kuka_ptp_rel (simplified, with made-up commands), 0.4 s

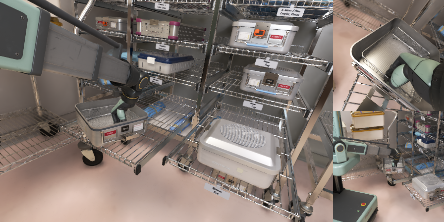R joints -51 71 109 114 20 -69 -74, 370 479 30, 9 -31 -95, -48 82 -31, 0, tips 16 38 124, 21 51 126, 4 49 125, -13 44 120. Torso joints 362. Camera 327 -160 414, 31 86 -41, 95 -29 10

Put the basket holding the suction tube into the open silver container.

PTP_REL {A1 -0.05, A2 -0.07, A3 -0.1, A4 -0.1, A5 0.00, A6 0.10, A7 0.03}
SET_ring({ring_x -1.1, ring_y 3.1, ring_z 1.3})
